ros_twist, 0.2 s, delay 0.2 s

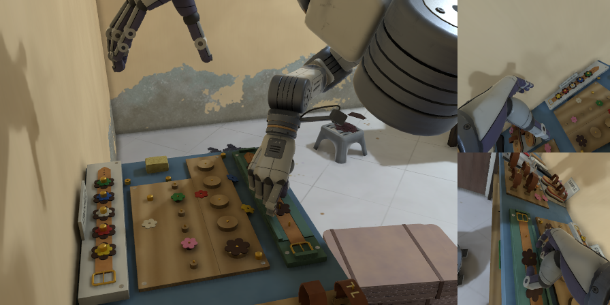R 415 -67 14, 0 0 -100, 50 87 0, 29, tips 16 17 107, 16 77 108, 7 44 68, -10 41 60, -22 40 54. L 611 27 355, 0 0 -100, -100 0 0, 96, tips 15 12 123, 21 -106 124, 4 -106 125, -13 -107 122, -28 -104 102. Base. Camera 608 659 546, -12 -87 -48, -99 14 -1

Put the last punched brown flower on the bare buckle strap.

right_twist: {linear: {x: 0.126, y: 0.132, z: 0.010}, angular: {x: 0.00, y: 0.00, z: 0.00}}
right_gripper: {position: 0.029}
right_thumb: {thumb_x: 0.000, thumb_y: 0.000, thumb_z: 0.000}
right_index: {index_x: 0.000, index_y: 0.000, index_z: 0.000}
right_middle: {middle_x: 0.000, middle_y: 0.000, middle_z: 0.006}
right_ring: {ring_x: 0.000, ring_y: -0.003, ring_z: 0.007}
right_little: {little_x: 0.000, little_y: 0.000, little_z: 0.000}
left_twist: {linear: {x: 0.000, y: 0.000, z: 0.000}, angular: {x: 0.00, y: 0.00, z: 0.00}}
left_gripper: {position: 0.096}
left_thumb: {thumb_x: 0.000, thumb_y: 0.000, thumb_z: 0.000}
left_index: {index_x: 0.000, index_y: 0.000, index_z: 0.000}
left_middle: {middle_x: 0.000, middle_y: 0.000, middle_z: 0.000}
left_ring: {ring_x: 0.000, ring_y: 0.000, ring_z: 0.000}
left_little: {little_x: 0.000, little_y: 0.000, little_z: 0.000}
cmd_vel: {linear: {x: 0.000, y: 0.000}, angular: {z: 0.00}}
